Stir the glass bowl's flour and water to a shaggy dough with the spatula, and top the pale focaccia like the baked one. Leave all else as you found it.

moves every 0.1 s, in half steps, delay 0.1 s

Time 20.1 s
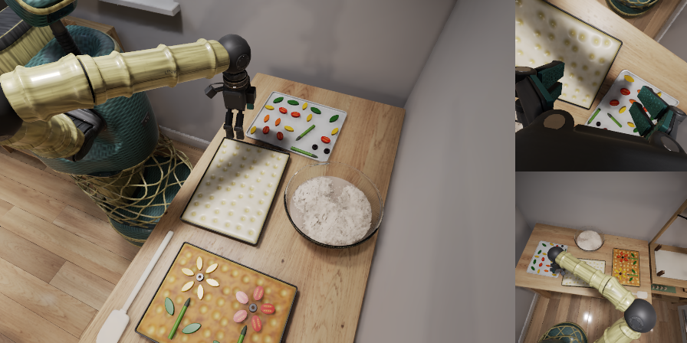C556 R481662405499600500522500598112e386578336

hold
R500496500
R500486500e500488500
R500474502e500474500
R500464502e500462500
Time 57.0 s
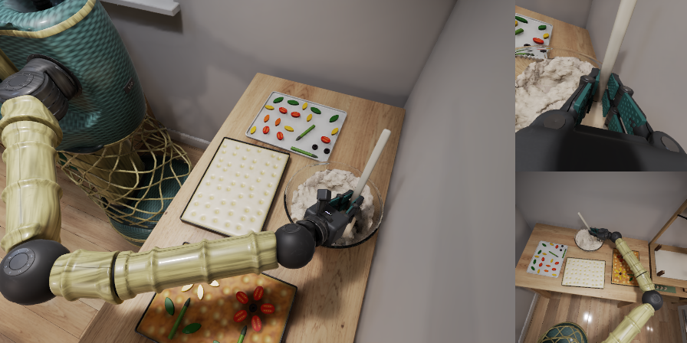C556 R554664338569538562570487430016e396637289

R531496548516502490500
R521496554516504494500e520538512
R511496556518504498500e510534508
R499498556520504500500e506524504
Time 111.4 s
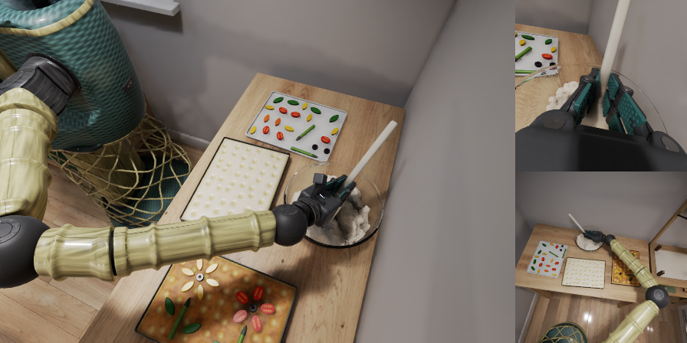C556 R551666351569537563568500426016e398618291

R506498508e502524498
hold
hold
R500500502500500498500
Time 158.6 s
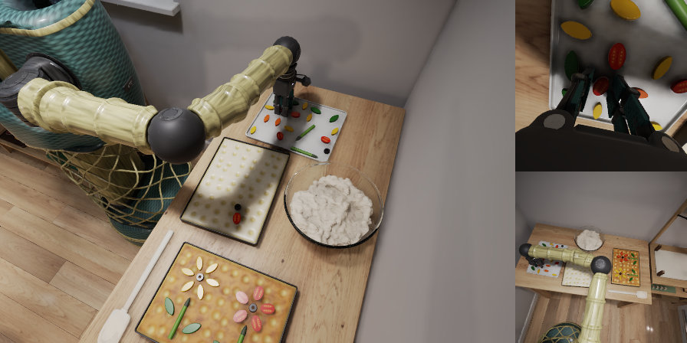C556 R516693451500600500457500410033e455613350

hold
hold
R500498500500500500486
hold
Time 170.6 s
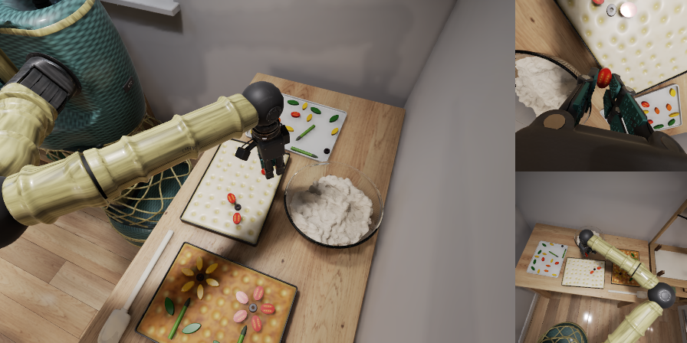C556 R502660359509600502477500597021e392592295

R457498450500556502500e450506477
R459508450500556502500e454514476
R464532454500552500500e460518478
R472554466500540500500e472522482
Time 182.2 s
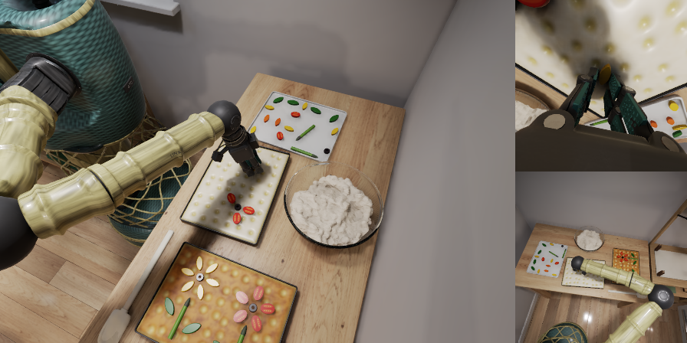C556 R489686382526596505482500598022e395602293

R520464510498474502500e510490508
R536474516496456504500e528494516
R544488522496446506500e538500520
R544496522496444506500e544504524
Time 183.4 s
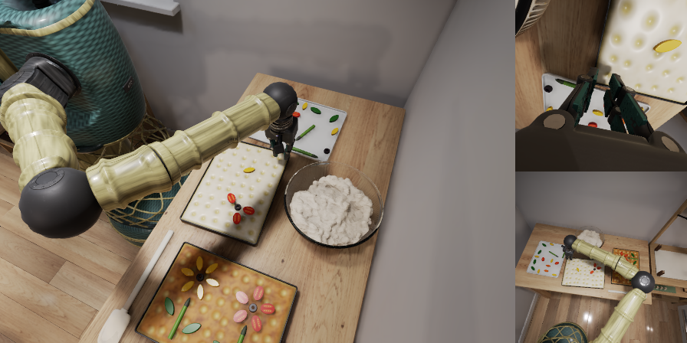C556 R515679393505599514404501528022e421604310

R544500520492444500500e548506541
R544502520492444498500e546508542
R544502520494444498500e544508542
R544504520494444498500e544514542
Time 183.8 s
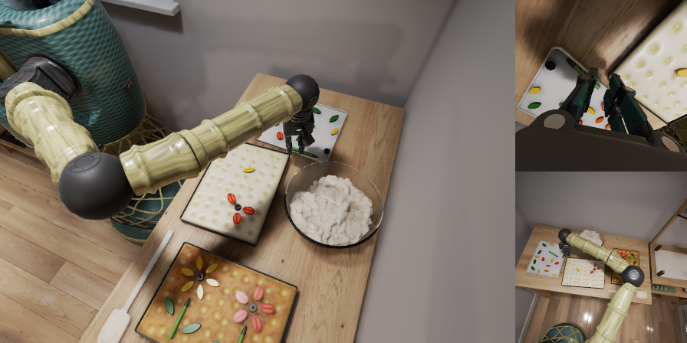C556 R523679396500599511400501491022e429605317

R546506520494444498500e542510544
R546508520492444498500e538508544
R544508520492444496500e536512542
R544510520494444496500e534516540
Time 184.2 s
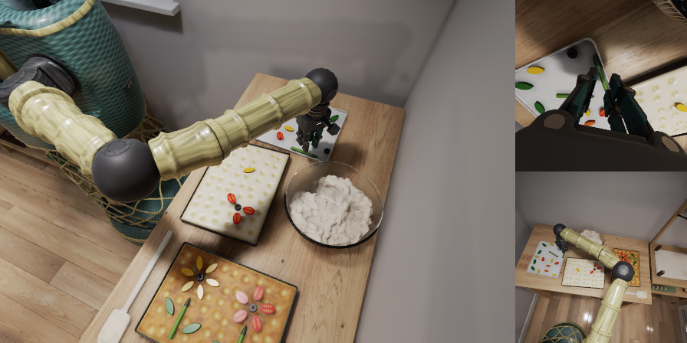C556 R535680401497600505416501445022e441608329

R544514518496444496500e532512540
R542514516496446494500e528510536
R534512516496456494500e522514528
R524508512496470496500e518514522
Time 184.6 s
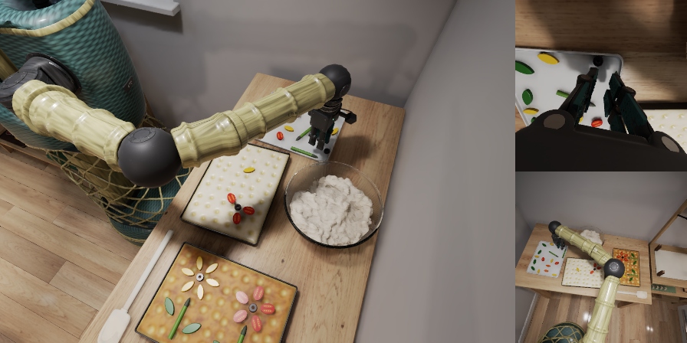C556 R544683405499600501445500416022e447611337

R512502504498484498500e508506510
Re502500502
hold
hold
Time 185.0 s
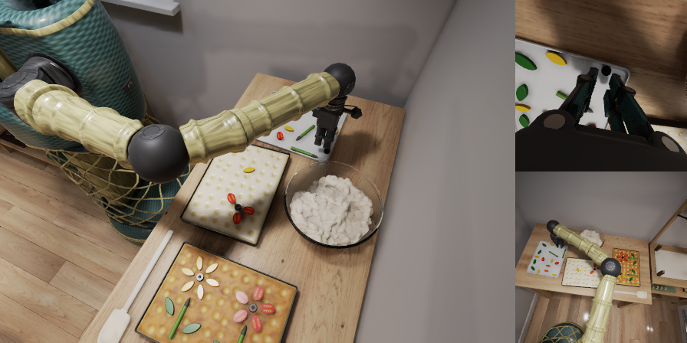C556 R547684406500600500455500411022e448612338

hold
R500500502
hold
R500500500500500500505
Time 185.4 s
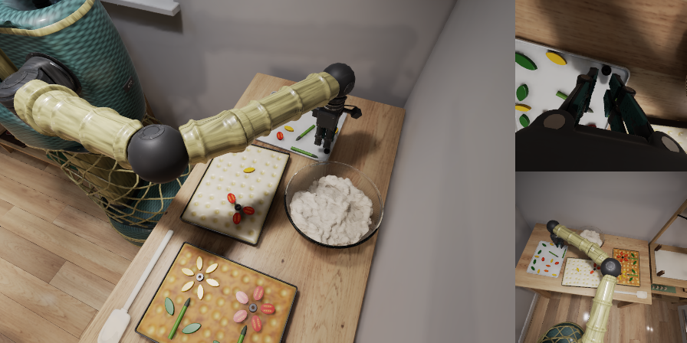C556 R547684406500600500454500411022e448612338

R498508498
R498520496
R498528496
R498530498
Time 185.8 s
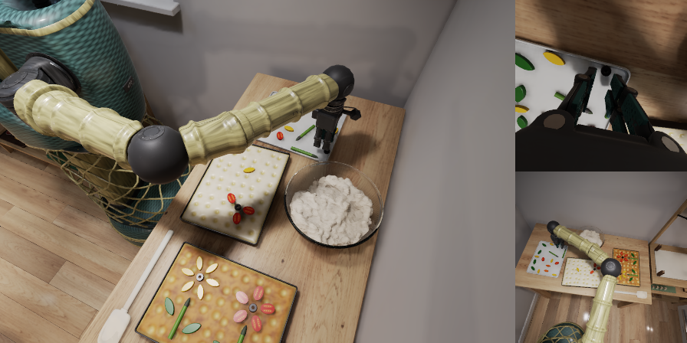C556 R546687405500600500454500411027e448613338

R500528500
R500526500
R500518500
hold
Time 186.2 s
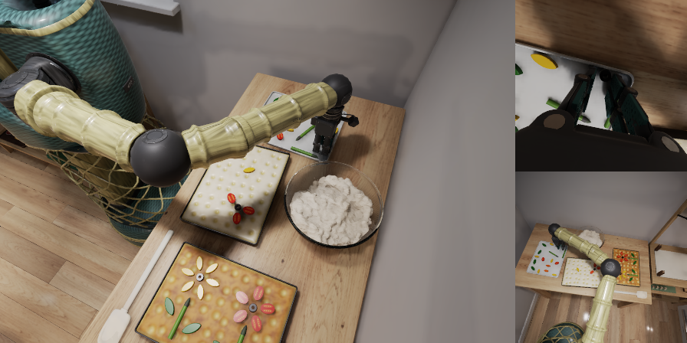C556 R546693405500600500454500411027e448615338

hold
hold
R500502500500500500490
hold
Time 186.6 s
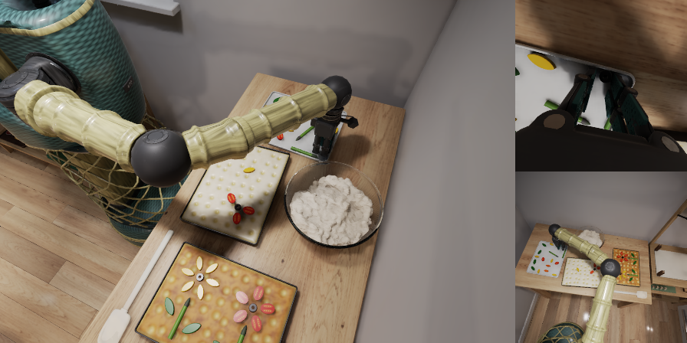C556 R546693405500600500454500411027e448615338

hold
hold
R500500502
R500482502e498498498
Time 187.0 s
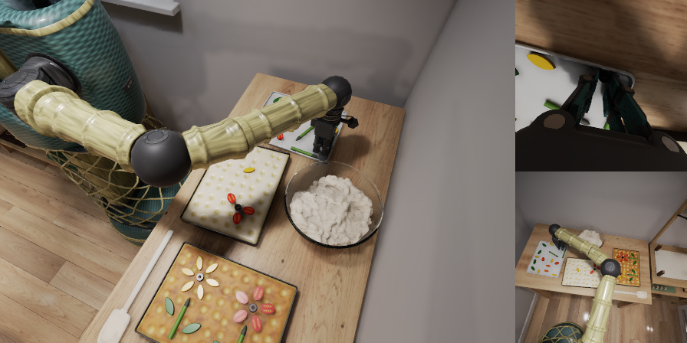C556 R546693405499600500454500411019e448615338

R498462500500502500500e496490496
R488444496500512500500e486472488
R476436492500526498500e480462480
R462454486500542500500e472466470
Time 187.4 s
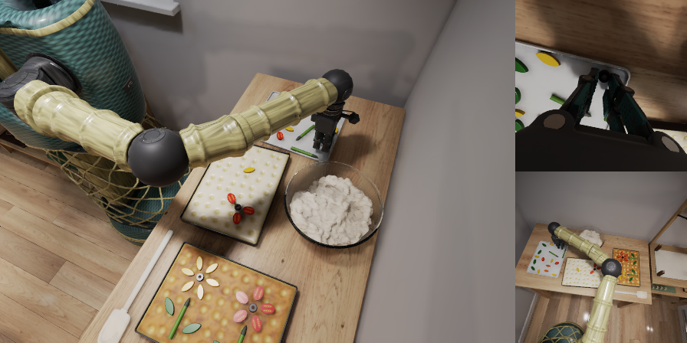C556 R545686404500600500451500413019e447613337

R452476481500552500500e468476462
R448492479500558500500e464482458
R446494481500560500500e464480460
R446496481502558502500e464482462
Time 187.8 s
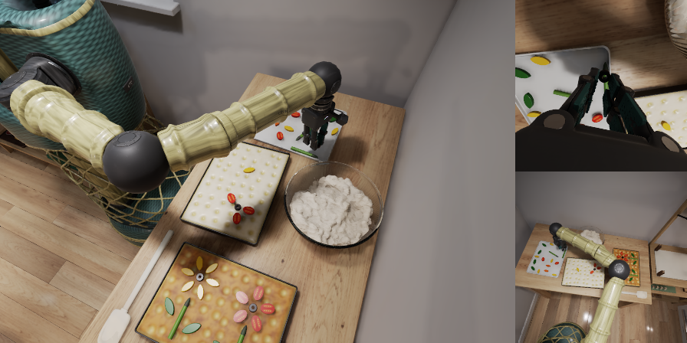C556 R534679400501600500419501441019e438605326

R446494481502558502500e464482464
R446498481500558502500e462484464
R446500481500560502500e464488466
R446500481500560502500e462488466
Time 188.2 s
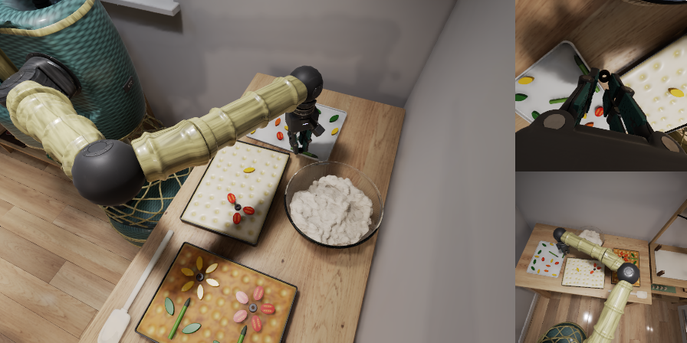C556 R522679395500600500402500482019e429602318

R446502481500560500500e462490466
R448504481500558500500
R446508479500558502500
R446510479500558502500e462494470
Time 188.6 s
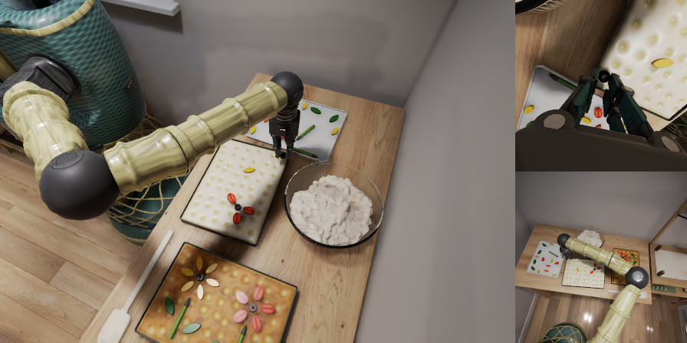C556 R510680391501600500404501527019e421599311

R448508481502558500500e460498468
R456510484502550500500e466498474
R466508488500538502500e476494484
R480504494500522502500e488498492
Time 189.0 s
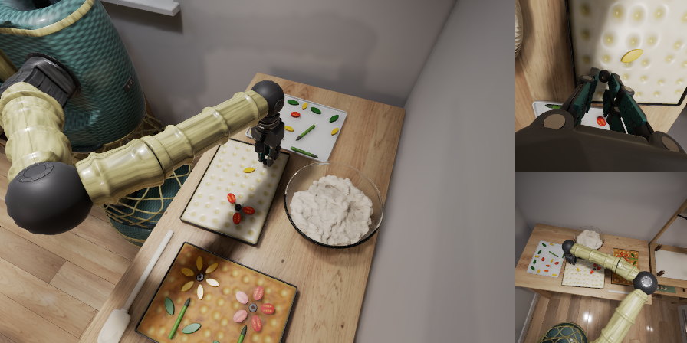C556 R500682387501600501420500560019e414599306

hold
hold
hold
hold
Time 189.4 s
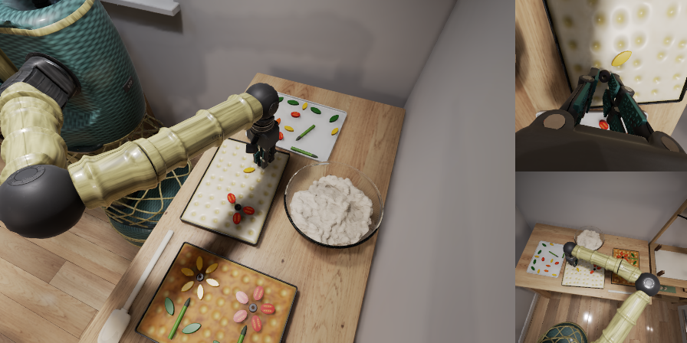C556 R498682386500600500426500567019e413598305

R500500500
hold
R500508500
R500520502
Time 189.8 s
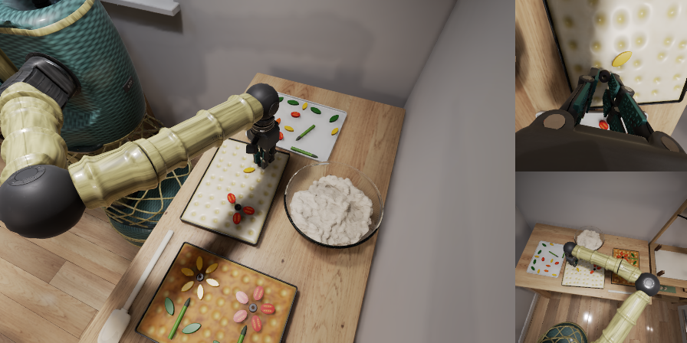C556 R498682386500600500426500567019e413599305

R500526502
R500524500
R500516500
hold
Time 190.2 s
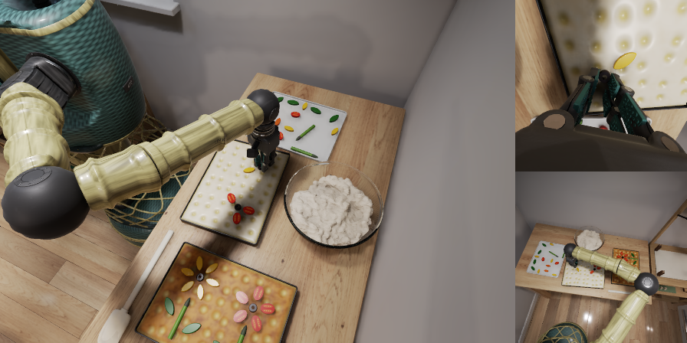C556 R498688386500600500426500567019e414600305

R500500502
hold
hold
hold
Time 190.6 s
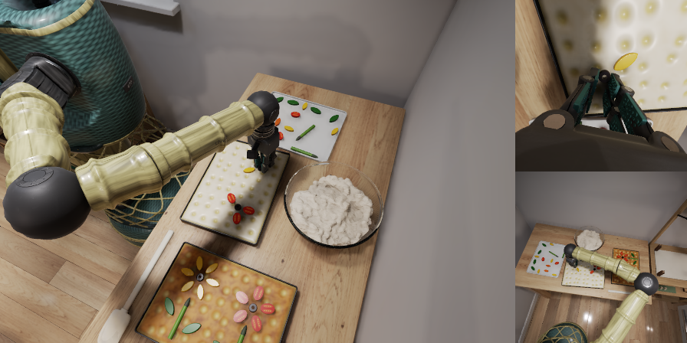C556 R498688386500600500426500567019e414600305

hold
R500500502500500500506
hold
hold
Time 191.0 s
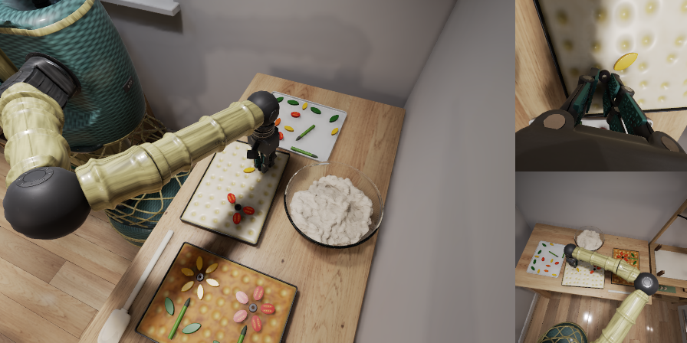C556 R498688386500600500426500567020e414600305

R500500500
R500498500
R500484500e496500498
R500468504500502500500e496492500
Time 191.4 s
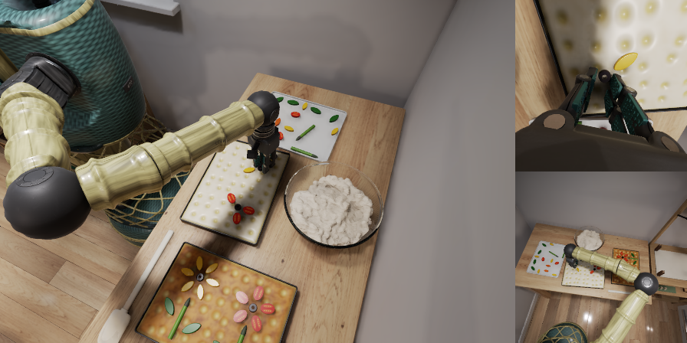C556 R498688386500600500426500567025e413600305

R508460520500516500500e508478514
R520462540500534500500e526474530
R529476554498546500500e540478540
R531490558500552500500e546482546
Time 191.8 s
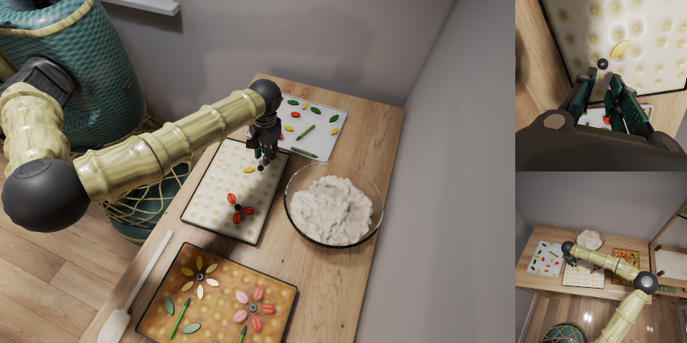C556 R500680390500600501435500576025e416596308

R531496560500552500500e547482548
R531496560500552500500e545482550
R533498562500554500500e543482552
R533500562500554498500e543486552
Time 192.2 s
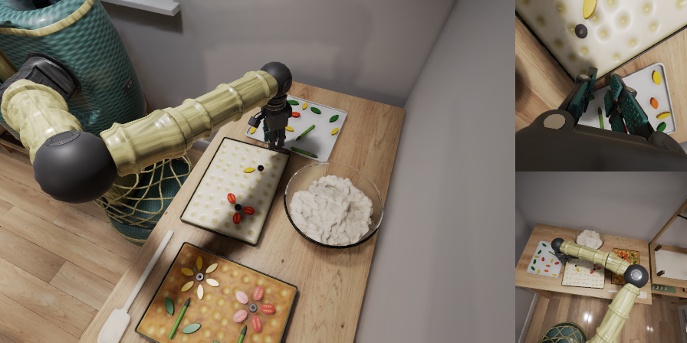C556 R508679405499600500475500597025e429591322

R531504560500552498500e541488552
R531508558502552500500e541490554
R531516560502552500500e541494556
R531518558500552498500e539496556
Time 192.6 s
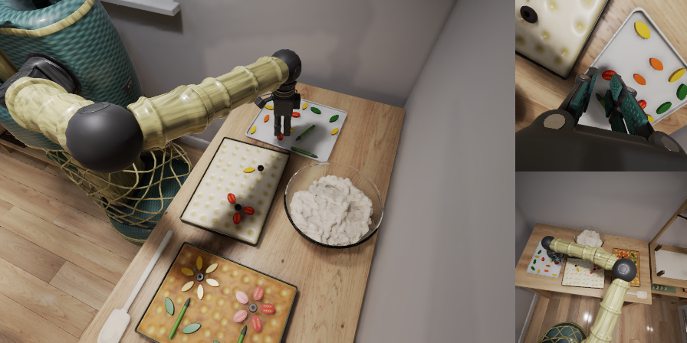C556 R515680418499600500515500599025e438589334

R525518548500542498500e532500546
R516516534500530500500e522500534
R508510518500518500500e512502518
Re502502504
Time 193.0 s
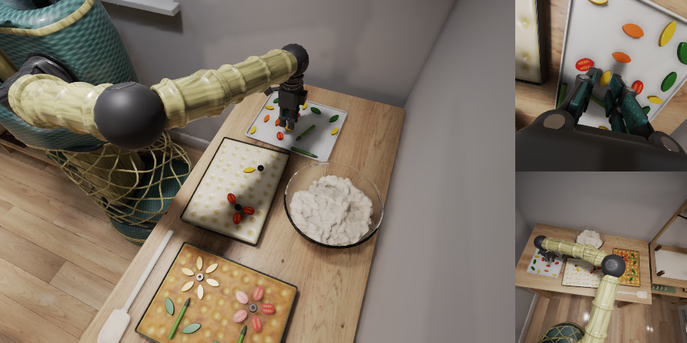C556 R519684427499600500541501591025e443589342

hold
hold
hold
hold
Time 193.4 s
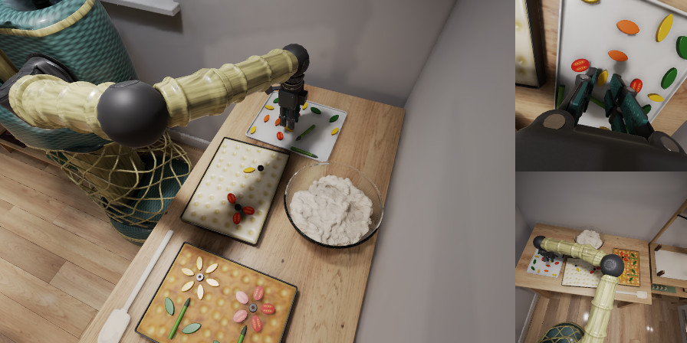C556 R520684428500600500544500590025e443589343

hold
R500502500
R500512502500504500500
R502524502500506500500
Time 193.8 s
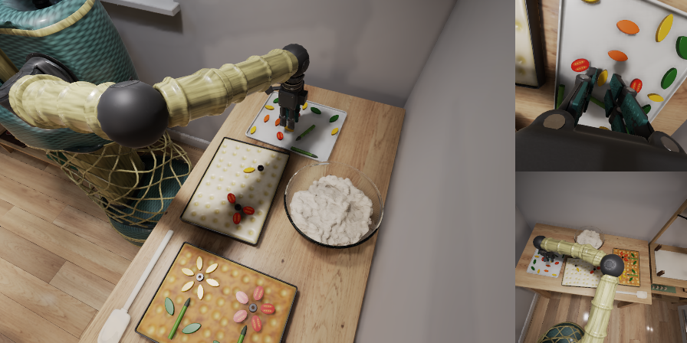C556 R520684428500600500544500590025e443589343

R502530502500506500500
R500530500
R500526500e506516498
R500522500
